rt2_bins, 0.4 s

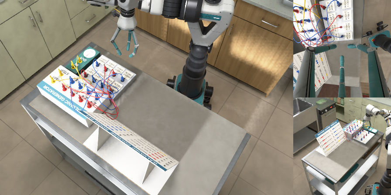R 379 -363 254, 16 -4 -99, -51 85 -12, 44, tips 0 -29 200, 25 14 200, -25 14 200. Base. Camera 1186 -84 1157, -54 -12 -84, -23 97 1

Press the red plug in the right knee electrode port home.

0 129 136 129 126 129 124 190 128 128 128 128 128 128 128 128 128 128 128 128
